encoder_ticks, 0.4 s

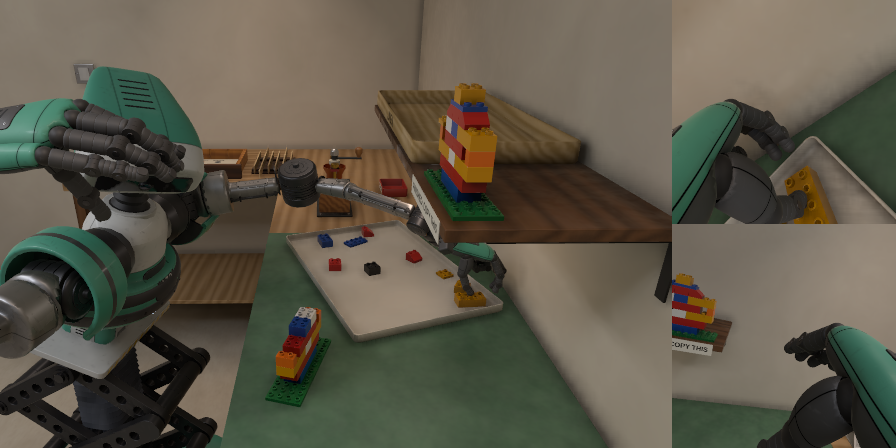R joints 17 92 70 91 105 -82 23, 404 -441 464, 58 42 -70, 80 -12 59, 96, tips 15 -12 123, 21 106 124, 4 106 125, -13 107 122, -28 104 102. L joints 117 19 -108 49 68 -53 57, 817 190 44, 20 6 -98, -95 -25 -21, 38, tips 14 -20 124, 23 -74 125, 6 -73 125, -10 -40 66, -21 -38 59. Torso joints 132. Base. Camera 683 -865 621, -17 91 -39, 98 19 1
2238,3097,2841,3087,3248,1114,2304,96,15,-12,123,21,106,124,4,106,125,-13,107,122,-28,104,102,3377,2270,815,2604,2819,1450,2695,38,14,-20,124,23,-74,125,6,-73,125,-10,-40,66,-21,-38,59,132,0,0,2048

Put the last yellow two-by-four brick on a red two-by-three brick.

2239,3098,2842,3086,3248,1114,2304,96,15,-12,123,21,106,124,4,106,125,-13,107,122,-28,104,102,3418,2318,782,2738,2793,1423,2783,39,15,-20,124,23,-74,125,6,-74,125,-10,-40,66,-21,-39,59,132,0,0,2048
